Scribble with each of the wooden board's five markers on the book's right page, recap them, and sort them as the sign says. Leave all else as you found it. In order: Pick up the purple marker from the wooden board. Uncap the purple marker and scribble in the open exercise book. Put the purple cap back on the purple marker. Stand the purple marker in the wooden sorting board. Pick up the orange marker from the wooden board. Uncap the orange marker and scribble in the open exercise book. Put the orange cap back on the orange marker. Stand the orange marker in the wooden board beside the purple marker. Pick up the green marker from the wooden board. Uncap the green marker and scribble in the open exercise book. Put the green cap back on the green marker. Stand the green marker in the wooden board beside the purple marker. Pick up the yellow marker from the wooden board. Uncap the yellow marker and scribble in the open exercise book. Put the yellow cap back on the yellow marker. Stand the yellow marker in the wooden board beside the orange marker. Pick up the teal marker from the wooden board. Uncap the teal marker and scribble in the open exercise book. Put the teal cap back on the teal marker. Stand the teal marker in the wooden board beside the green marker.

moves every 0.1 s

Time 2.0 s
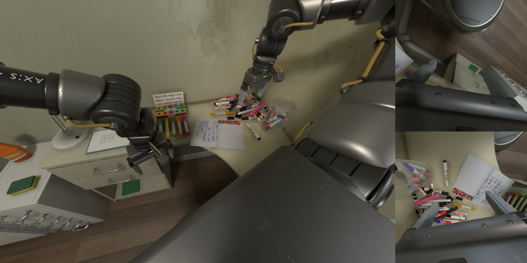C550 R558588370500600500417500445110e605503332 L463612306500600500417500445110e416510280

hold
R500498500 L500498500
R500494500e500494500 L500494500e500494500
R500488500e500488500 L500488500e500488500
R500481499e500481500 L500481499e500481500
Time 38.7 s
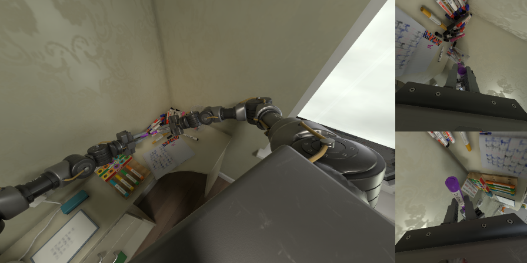C550 R446644373408540498529564429015e565591355 L430638362554535577499409542017e375584255

R494498495
R488495490
R483494487
R480493485
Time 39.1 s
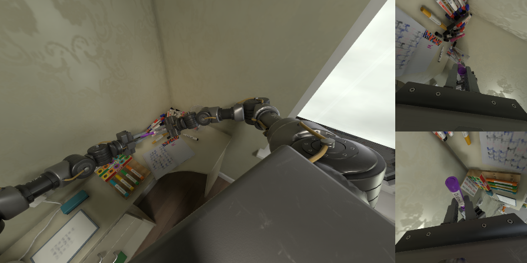C550 R441642370408540498529564429015e563591356 L430638362554535577499409542017e374584255

R479494485
R480494485
R481494486e485498502
R483493486
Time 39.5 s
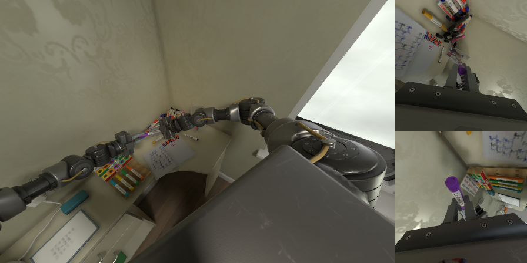C550 R435641366409541500529564429015e558592356 L428638361554535577499409542017e374584254

R484493485
R486494486
R489495488
R495497493
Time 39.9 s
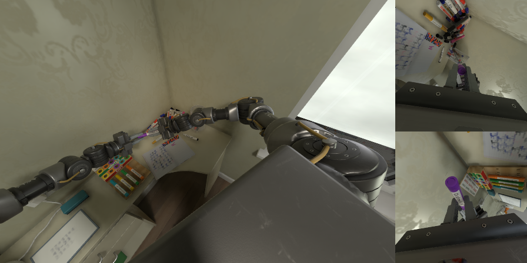C550 R434640366409542500529564429015e557591356 L427638360553535577499409542017e373584253

R502499498
R508501502
R511503505
R508502504
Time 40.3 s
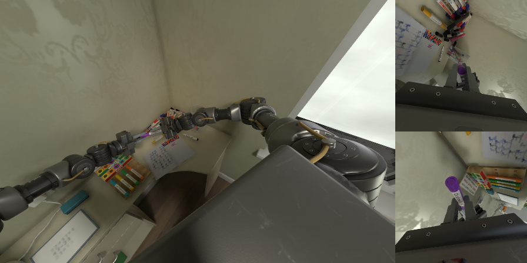C550 R437641367408540498529564429015e559591356 L430638362554535576499409542017e374584255

R504502503
hold
R502501501
hold
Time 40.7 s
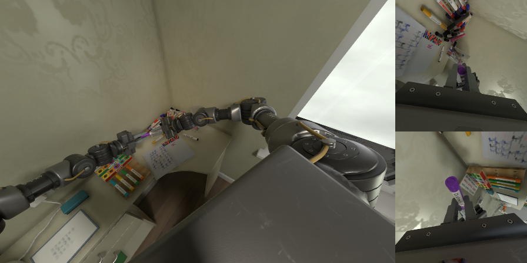C550 R438641367408540498529564429015e560591356 L430639362554535576499409542017e375584255

R503501501500500500512
hold
hold
hold
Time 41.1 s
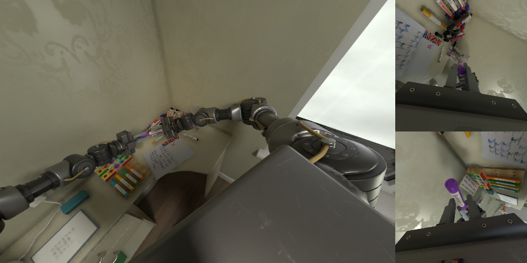C550 R438641367408540498529564429027e560591356 L430638362554535577499409542017e375584255

hold
hold
R501499500 L499501501
R502497499 L497504502
R504494496 L494506499498500504500
